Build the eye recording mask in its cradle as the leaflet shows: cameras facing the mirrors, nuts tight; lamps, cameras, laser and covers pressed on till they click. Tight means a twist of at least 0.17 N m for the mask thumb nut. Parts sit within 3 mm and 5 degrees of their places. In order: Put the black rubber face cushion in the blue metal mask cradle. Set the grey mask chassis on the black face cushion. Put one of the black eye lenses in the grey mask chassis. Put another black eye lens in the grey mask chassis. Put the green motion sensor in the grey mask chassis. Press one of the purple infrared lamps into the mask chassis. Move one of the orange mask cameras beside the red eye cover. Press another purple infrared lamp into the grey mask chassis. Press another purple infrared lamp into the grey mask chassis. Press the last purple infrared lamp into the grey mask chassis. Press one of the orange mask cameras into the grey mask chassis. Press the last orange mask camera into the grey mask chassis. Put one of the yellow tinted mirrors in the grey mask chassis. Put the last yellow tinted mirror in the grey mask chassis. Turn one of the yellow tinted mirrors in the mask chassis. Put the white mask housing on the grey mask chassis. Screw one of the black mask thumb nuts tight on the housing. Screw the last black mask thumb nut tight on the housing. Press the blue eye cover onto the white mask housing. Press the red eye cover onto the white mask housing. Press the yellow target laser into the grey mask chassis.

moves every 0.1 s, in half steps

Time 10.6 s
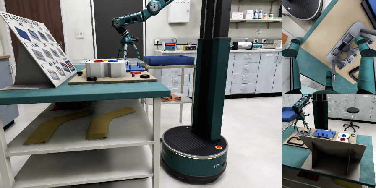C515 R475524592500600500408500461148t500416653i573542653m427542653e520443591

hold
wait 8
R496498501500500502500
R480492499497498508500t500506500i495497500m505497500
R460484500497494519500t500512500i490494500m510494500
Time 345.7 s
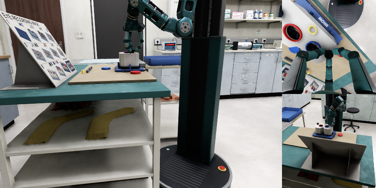C515 R488507508500600499537500407024t500479652i517510652m482510652e552481502

R500500500500452500500
R500500500500408500500i500500499
R502500502500386500500
R502500502500390502500t500501501i501501501m501499501
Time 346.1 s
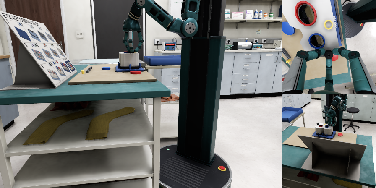C515 R488507508501600500585499448024t500479652i517510651m482510652e559482503

R500500500500426502500t500501500i499499500m502499499
R498500500500474502500t500505498i493496497m508496496
R500500500500540500500t500509496i487492494m513492493
R500500500500594500500t500505498i493496497m508495496
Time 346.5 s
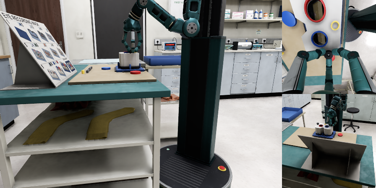C515 R489508508501600500586499449020t500480651i515509651m484509651e561482504

R498500500500618500500t500506498i493496497m509495496
R498500500500616500500t500505498i494497498m507496497
R498498500500576500500t500502499i498499499m503498499
R498498500500522500500t500499500i500500499m499500500
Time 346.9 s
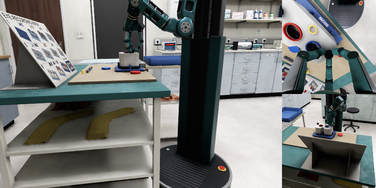C515 R488507508500600499537500407022t500480651i516509652m484510652e552482502

R500500500500456500500t500498500i500500499
R500500500500408500500
R502500502502386500500
R500500502500388500500t500501501i502501501m501500501
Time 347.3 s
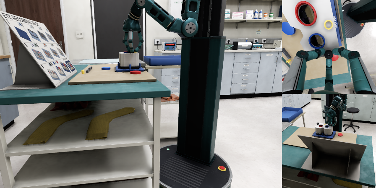C515 R488507508501600500585499447024t500479652i517510651m483510652e559482503

R500500500500426502500t500501500i499499500m503499499
R498500500500476502500t500506498i493496497m509495496
R500500500500540500500t500509496i487493494m514492493
R500500500498592500500t500504498i493496497m508496496
